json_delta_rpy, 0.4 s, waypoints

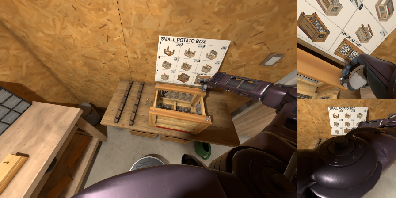R 488 -476 236, 0 0 -100, 79 -61 0, 11, tips 11 27 103, 19 49 104, 6 54 105, -8 34 51, -17 33 46. Base. Head -11 54. Camera 122 -19 756, 57 -11 -81, -20 -98 0

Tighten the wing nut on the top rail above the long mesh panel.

{"arm": {"position": {"x": -0.2, "y": -1.1, "z": -0.9}, "rotation": {"roll": -0.1, "pitch": 0.0, "yaw": -4.4}, "grip": 0.15, "thumb": {"thumb_x": 2.5, "thumb_y": -1.8, "thumb_z": 1.1}, "index": {"index_x": 1.0, "index_y": 1.0, "index_z": 1.0}, "middle": {"middle_x": -1.0, "middle_y": -2.3, "middle_z": 0.0}, "ring": {"ring_x": 0.1, "ring_y": 0.8, "ring_z": 0.5}, "little": {"little_x": -0.3, "little_y": 0.0, "little_z": 0.6}}, "base": {"forward": -0.2, "left": 0.0, "turn_left": 0.0}}
